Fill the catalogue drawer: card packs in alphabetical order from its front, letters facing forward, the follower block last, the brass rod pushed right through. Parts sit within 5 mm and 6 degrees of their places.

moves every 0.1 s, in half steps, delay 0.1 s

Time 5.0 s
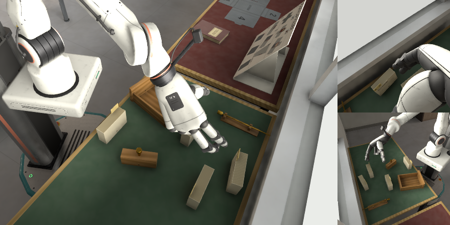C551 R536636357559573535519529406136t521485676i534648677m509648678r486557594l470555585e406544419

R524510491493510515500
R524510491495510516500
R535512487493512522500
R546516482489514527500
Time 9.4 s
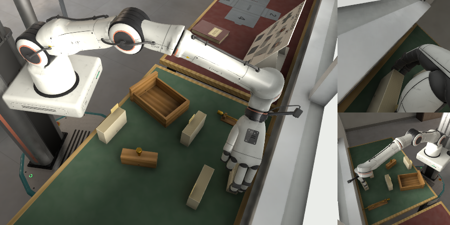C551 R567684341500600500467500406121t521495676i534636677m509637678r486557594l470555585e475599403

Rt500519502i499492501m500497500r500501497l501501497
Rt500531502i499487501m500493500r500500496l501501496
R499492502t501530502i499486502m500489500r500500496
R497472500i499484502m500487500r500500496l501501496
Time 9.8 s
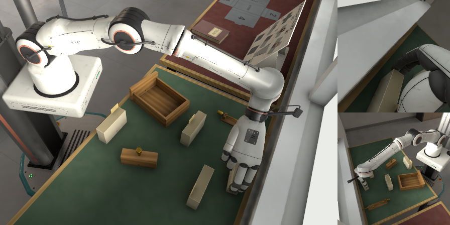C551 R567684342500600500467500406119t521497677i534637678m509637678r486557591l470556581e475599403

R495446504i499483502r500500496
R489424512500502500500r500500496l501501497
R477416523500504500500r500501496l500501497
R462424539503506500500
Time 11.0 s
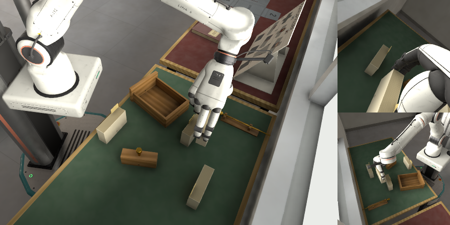C551 R538657374504600503453504412118t521498677i534636678m509637678r486560580l469560572e450562417

R424488580503512502500
R425488579504510501500
R423486582506510502500
R424486583506512502500
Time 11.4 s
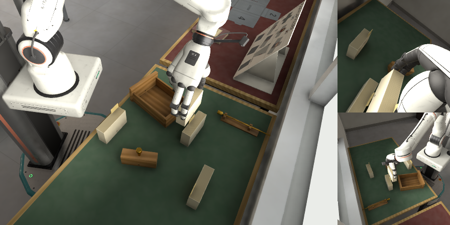C551 R522654392505600504446506416118t522498677i534636678m509637678r485561579l469560572e437553424

R425488581504512501500
R424488580503512502500
R424486580503512502500
R425488581504510501500
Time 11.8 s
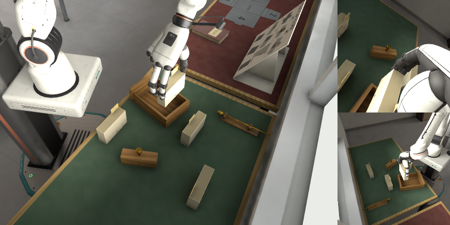C551 R506652410506600505439508421118t522498677i534636678m509637678r485561579l469560572e424548428

R425492581506510502500
R431508573506510502500
R444528560504508501500
R460546542503506502500
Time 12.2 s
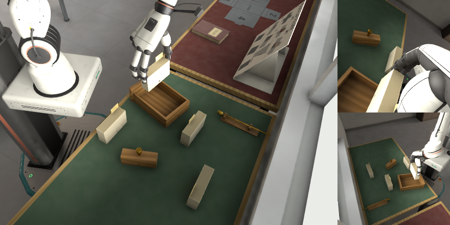C551 R491652427508599506434510426118t522498677i534636678m509637678r485561579l469560572e412545429

R476554525503504502500
R487554510
R493546502
R498524499
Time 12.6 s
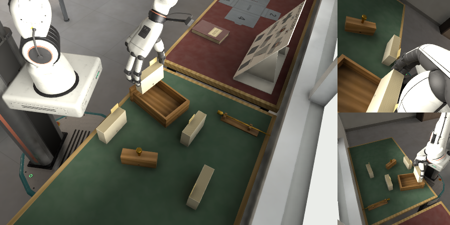C551 R487664432507599507432510428118t522498677i534636678m509637678r485561579l469560572e414545431

hold
R498496499
R498498499
R498500499
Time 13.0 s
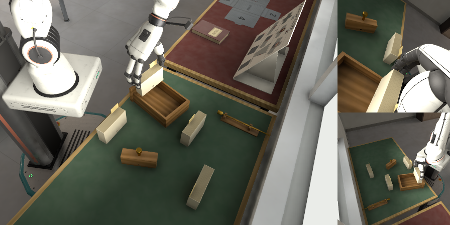C551 R487666432507599507432510428118t522498677i534636678m509637678r485561579l469560572e415546431

R499510502502502501500
R499518504
R496514499
R490508493
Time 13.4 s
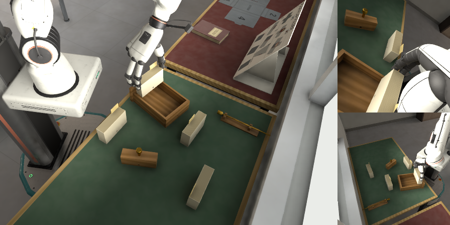C551 R487669433507599508431510428118t522498677i534636678m509637678r485561579l469560572e417546432

R492512494
R498518499
R504524505496500505500
R506526509491500508500
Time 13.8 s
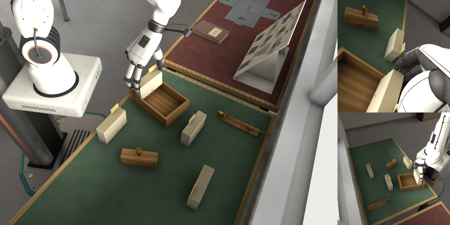C551 R486673432506600508431510428118t522498677i534636678m509637678r485561579l469560572e418546432

R506528512490500510500
R503526510491500508500
R500520507
R496512502
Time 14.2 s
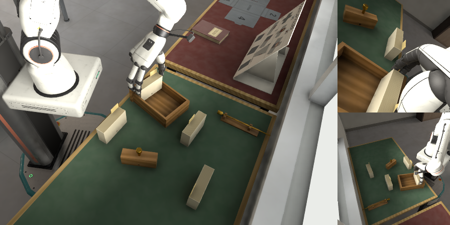C551 R487679434499600500431500428118t522498677i534636678m509637678r485561579l469560572e429550436

R496506499
hold
R498504499
R498506499
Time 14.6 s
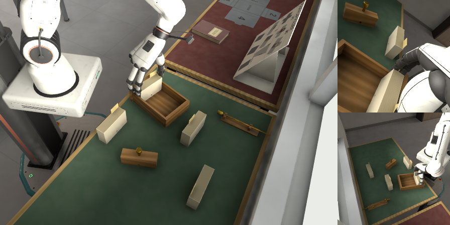C551 R487681435500600501431500428118t522498677i534636678m509637678r485561579l469560572e430551437

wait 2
R498500499
hold
R498500499t501520501i499488501m499490500
Rt500507501i500496501m500497500
R498498499t500499500i500501500m500501500
Rt500499500i500501500m500502500
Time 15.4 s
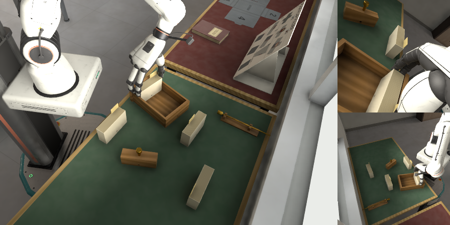C551 R487682435499600500431500428121t522496676i534637678m509638678r485561579l469560572e431551437

R498496499t500499500i500502500m500502500
R498494499t500499500i500502500m500502500
R498488499t500496500i500505500m500505500r500499502l500499502
R501472496t500491499i500508500m500511500
R506458489498498496500m500509500r500497508l501497507
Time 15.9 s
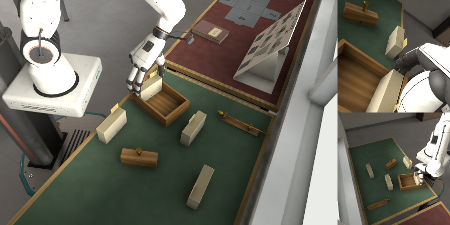C551 R487681435500600501431500428127t521493676i534641678m509641678r485561580l469559572e430551437

R522456471497496488500i500502500m500503500r500498506l502496506
R539460452496496479500i499500500r501496506l501498507
R551468436495496474500r501498505l501499505
R555476431493494470500t500501500l500501504
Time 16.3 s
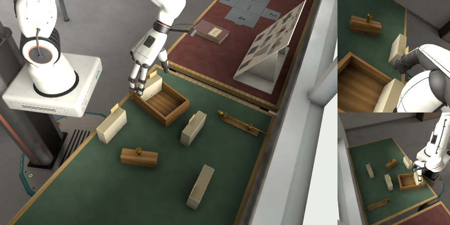C551 R492672429508600499433505426136t521485675i534647677m509648678r486557587l470555579e423548434

R558482431492492471500r500500503l501500503
R559484432492492474500r499501502
R559492432491494483500r499501502
R563498430487496490500r500501502
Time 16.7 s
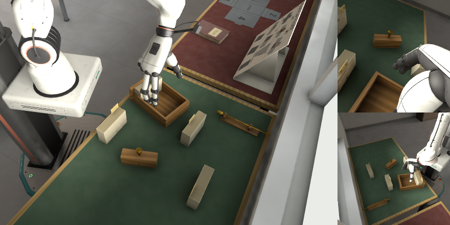C551 R506667414529596496439515422136t521486675i533647677m509648678r486556592l470556584e418546430

R568504431487496497500
R565508434486494505500
R564510433485496506500
R559510439486496505500
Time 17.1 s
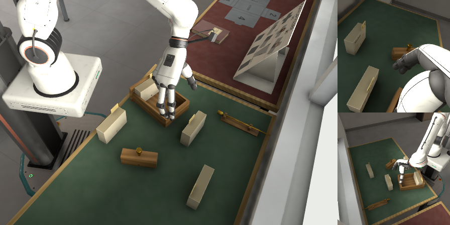C551 R520668398530595490443509419136t521486675i533647677m509648678r486557594l470555584e429550428

R545508454489496504500
R531506469492498501500
R514502485
R504500495
